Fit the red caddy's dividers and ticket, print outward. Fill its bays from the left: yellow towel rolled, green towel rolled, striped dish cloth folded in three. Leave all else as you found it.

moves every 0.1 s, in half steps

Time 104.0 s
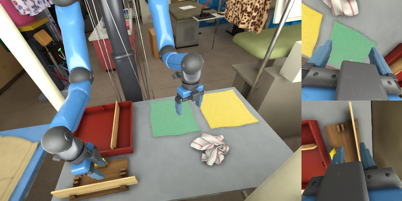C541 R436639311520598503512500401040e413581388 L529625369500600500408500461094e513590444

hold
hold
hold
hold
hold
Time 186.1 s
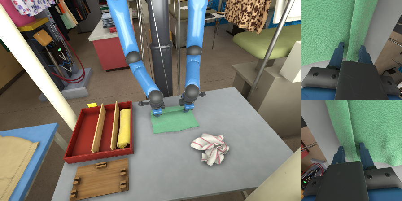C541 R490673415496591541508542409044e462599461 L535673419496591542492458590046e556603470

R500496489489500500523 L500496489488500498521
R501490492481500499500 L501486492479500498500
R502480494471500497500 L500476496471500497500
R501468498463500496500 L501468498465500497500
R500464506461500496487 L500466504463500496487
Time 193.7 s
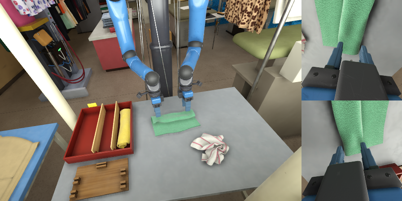C541 R491665403503598482517482403043e453603483 L535665410503598483484518597043e563602493

R491554518484498496500 L490554520482496497500
R493552512488498498500 L493552512488498498500
R499544504494498500490 L499544504494498500490
R501526498 L501526498
R501510498500500500480 L501510498502500501480
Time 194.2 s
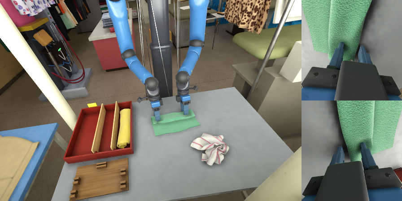C541 R490675405505597475518475405035e450603489 L534675412505597475482526595030e566602497

hold
R499504504502500501490 L500504504503500499490
R497506503504500501490
R497506501504500501491 L502506501502500501493
R497508501504500501492
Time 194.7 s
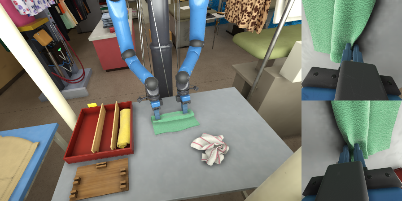C541 R490675405505597476517475405011e450603488 L534676412504597475482525595007e566602496

R497510501504500501493 L502506501504500501497
hold
hold
hold
R498504499506500502500 L503500499507500498500
R498494495510500502500 L503492497511502500508
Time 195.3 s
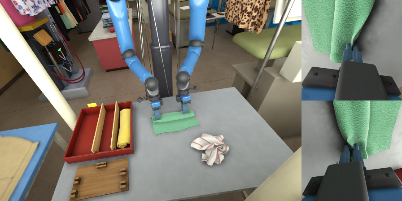C541 R490675405505597477518477404010e451603487 L534675412504597477482523596005e565602496

R500480489516500504500 L504478491516502502500
R500466483521500506500 L504464484522500504500
R502462477528500506500 L505462476526500504500
R504468472530500505500 L504468472530500505500
R508478462532500506500 L505478464532500506500
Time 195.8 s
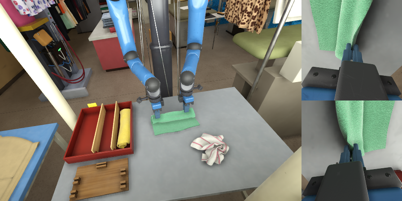C541 R491667400501600498518498402009e457602473 L535667407500600498482502598005e559603484

R509488454532500506500 L508488458532500506500
R508496452529500507500 L508496456530500505500
R509502454526500506500 L509502459530500505500
R509508461520500503500 L508510462528500504500
R507516466516500504500 L507516466525500503500
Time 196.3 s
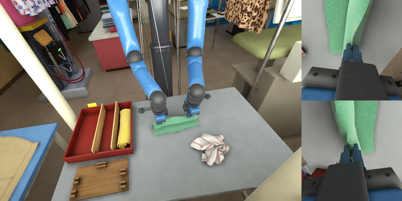C541 R493667388496597524518525405009e467592446 L537667396495596527483472594005e554601458

R506522468510500502500 L505522470520500503500
R504524472506500500511 L506522472518500503515
R503514482 L504514478508500501500
R502504488498500499529 L503502486498500499533
R501500492496500500500 L502498494492500499500
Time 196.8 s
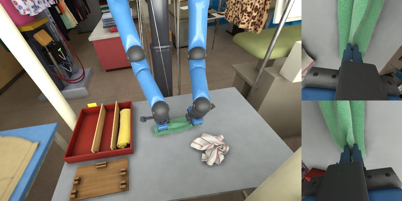C541 R494671381495595530517530406016e472580431 L539671389493592539483461590005e553595443

R500498494496500500540 L500498494492500499540
R502496494494500498500 L501498492492500499539
R502494490493500497515 L502494490490500498529
R502484490488500498500 L502484490482500495500
R501472492482500497507 L501472492472500494507
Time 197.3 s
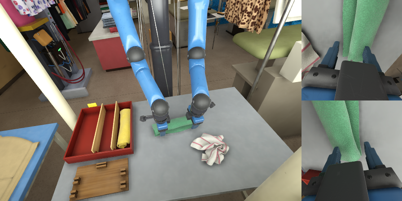C541 R495669378497597523518523404059e470584435 L539669386495596528483471594060e553597448

R499464502475500497500 L499462502466500493500
R499460513474500496523 L498460512466500493523
R495466530476500495500 L496468528472500496500
R492478538482500497500 L494478538480500497500
R494490526490500498500 L494490526490500498500
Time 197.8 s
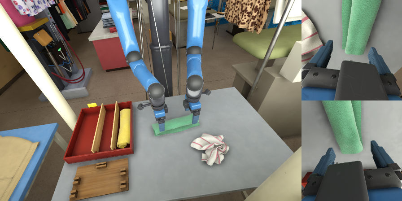C541 R494660383500600501518501402089e464597456 L538660391500600501482499598090e555603468

hold
L501502498
hold
L500500500
hold
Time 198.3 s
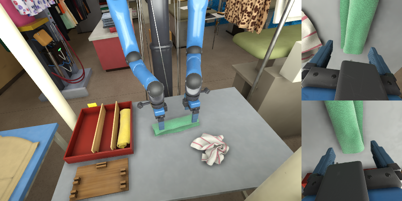C541 R494660383500600500518500402089e463597458 L538660392500600500482500598090e556603470

R500498504 L499498504
R499498504 L499498504
hold
hold
hold
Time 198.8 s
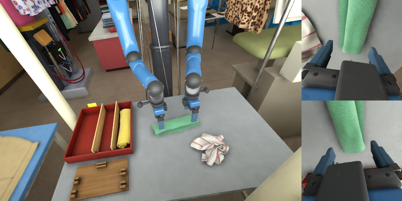C541 R494660384500600500518500402089e463598458 L538660392500600500482500598090e556603470

R500522500 L499522502
R499544502500500500497 L499544504
R499552504 L499552504
R500552500 L499552502498500499500
R500550500 L500550500
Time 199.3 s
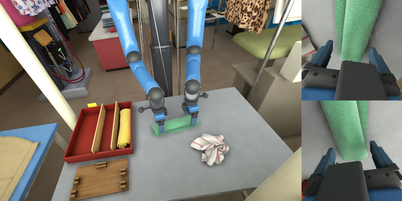C541 R493671384500600500518500402086e463597457 L537671393500600500482500598090e556603470

R500544500497498501482 L502544501498500499480
R499526502 L500524500
R501506503500500500478 L500506500500500500461
hold
R500502500503500499490 L500500500502500501460
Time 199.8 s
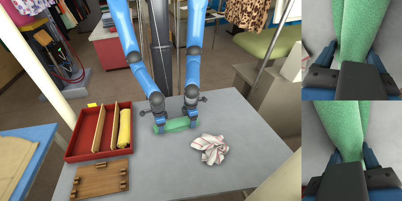C541 R494677384500600499519500402050e464596456 L538677393501600499482501598070e555603469

R498504499502500501490 L500500500502500501490
R498502499502500501490 L500500500502500501490
R499502502502500501490 L500500500500500500490
R499502504502500501490 L500500500500500500490
R499502504502500501490 L500500500502500501490
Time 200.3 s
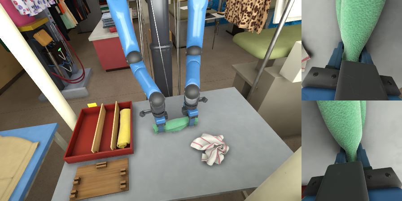C541 R494677384500600501519501402026e464596455 L538677393500600500482500598034e555603469

R499502502502500501490 L500498500502500501490
R499502502502500501490 L500500500500500500490
L500500500500500500490
L500500500
L500500500500500500490
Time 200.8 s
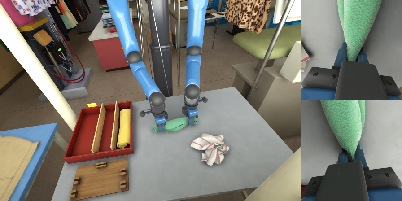C541 R494677384499600501519501402017e464596454 L538677393500600501482499598025e555603469

L500500500500500500490
hold
hold
L500500500500500500494
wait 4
L501502498
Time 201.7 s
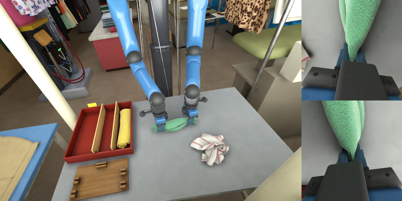C541 R494677384499600501519501402017e464596454 L538677393500600501482499598018e555603469

hold
L501502498
hold
hold
R499494502 L502492501
R499482502500500500500 L500480500
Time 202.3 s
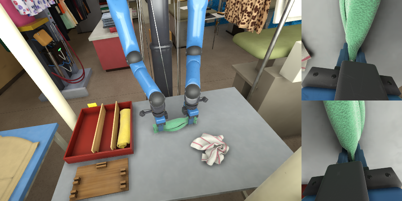C541 R494676384500600501519501402017e464596455 L538676393500600501482499598017e555603469

R497462501498502499500 L498462499498502499500
R497446503498504499500 L496448499498504499500
R489444513500512500500 L490444494500512500500
R479446520500520500500 L481446488500520500500
R470452527500530500500 L469450480500530500500
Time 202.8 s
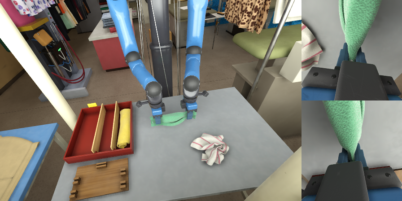C541 R490661388500600500508500400017e461599461 L535662391500600500493500600017e555603469

R464458531500538500500 L461456474501538498500
R463460535502542501500 L457460473501540498500
R465462536502542501500 L456464475500542500500
R465468536500542500500 L454466474499542502500
R467472535500542500500 L452470475499542502500
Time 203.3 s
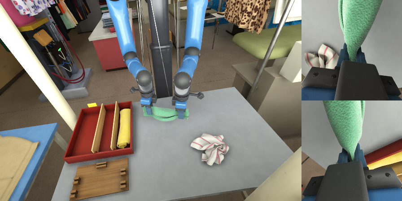C541 R481651397500600500469500405017e456602472 L522652383500600500531500595017e550601459

R472476534502542501500 L449476476500542500500
R474480533502542501500 L448480478500542500500
R478484530500542500500 L444482478502540501500
R478486530500542500500 L442484478502540501500
R478488528500540500500 L441488480499542502500
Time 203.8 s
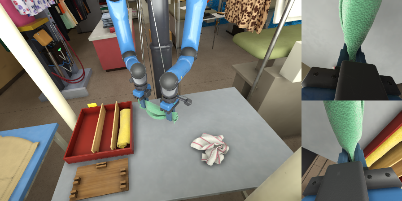C541 R474646406500600500435500424016e453603480 L507647377500600500565499576017e543597449

R481492527502540501500 L440490483499542502500
R486496527502542501500 L437494485500542500500
R487498523500542500500 L437498486500542500500
R485498522500540500500 L439498487499540502500
R488500519500536500500 L442498489499536502500
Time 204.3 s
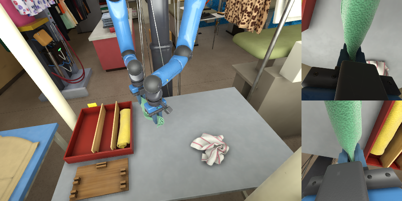C541 R470645412500600500411500454016e451603487 L490646373500600500589500545016e534591441

R492500514500528500500 L456498492500526500500
R495500509500518500500 L474500496500518500500
R498498506 L488500498
R501498503500504500500
hold
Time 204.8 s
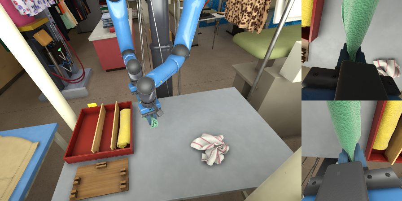C541 R469645414500600500406500465016e450603490 L485646372500600500593500536016e529588438

R500500500
hold
L500498500500502500500
R500500500
R498502499
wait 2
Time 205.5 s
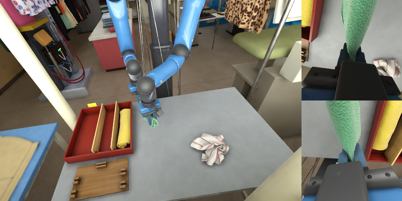C541 R469646414500600500407500464016e450603490 L485646372500600500594500535016e529588438

hold
R502498501 B502498496
B507490486
B515478472
B522468460
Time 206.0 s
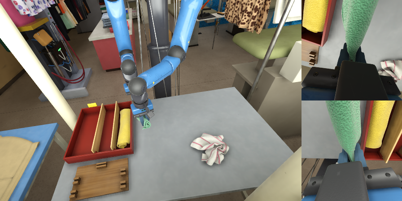C541 R458645413499600500405499470016e445603489 L472645370499600500596501530016e522588434

B527462451
R487504495 B528459447
L496502500 B527460449
B523466456
B517475467
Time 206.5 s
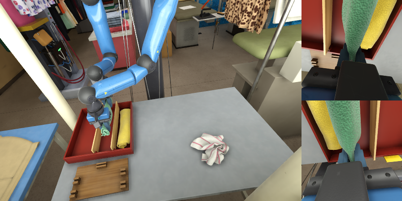C541 R417646411501600500401501488016e420603489 L423646367501600501599499512016e486588421

B509487481
hold
hold
hold
hold
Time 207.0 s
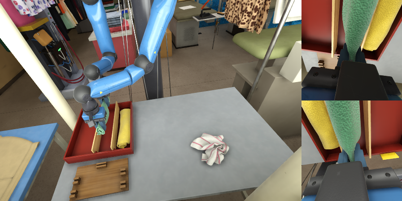C541 R416645412500600500400500490016e417603490 L420646368500600500600500510016e480588419

hold
hold
hold
hold
hold
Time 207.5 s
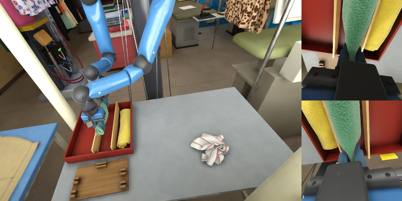C541 R414646412500600500400500490016e416603490 L419646368501600500600499509016e480588419

hold
hold
hold
hold
hold
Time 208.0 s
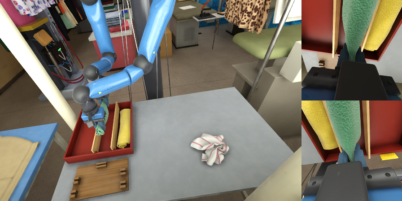C541 R414646412500600500400500490016e416603490 L419646367501600500600499509016e480588419

hold
R502506501 L500506500
R499516502 L498516499
R497532503 L496530500
R495546502 L494542500
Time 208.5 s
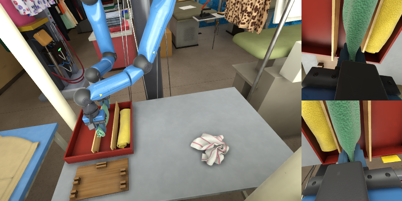C541 R414651412500600500400500490016e416603491 L419651367501600500600499509016e479588419

R497552503 L494550500499502502500
R497550501 L497550501
R500550500 L499550502
R500550500 L500550500
R500548500 L500548500
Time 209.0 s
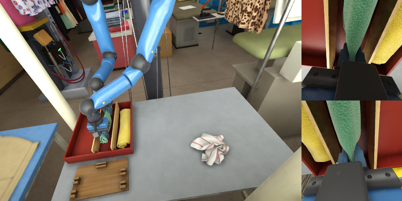C541 R414665412500600500400500490016e417603492 L418665368500600500600500509016e477586417

R500544500 L500544500
R500536500 L500536500
R500528500 L498528499
R500518500 L500518500
R500510500 L500510500
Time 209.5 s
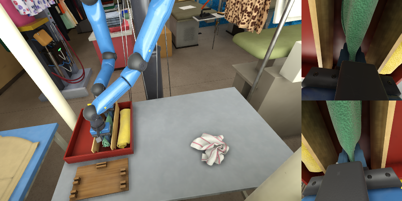C541 R414674412500600500400500490016e417603491 L418674367500600500600500509016e474583415

hold
hold
R499500502500502500500
hold
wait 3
L498500499
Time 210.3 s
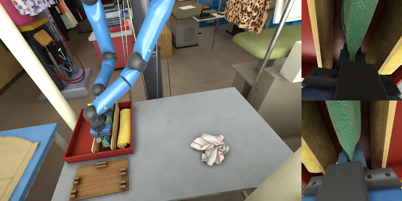C541 R414674412500600500400500491016e417603491 L418674367500600500600500509016e474582414

hold
hold
hold
R500500500500502500509 L500498500500500500490
hold
R497498501500500500510 L499498502500500500511
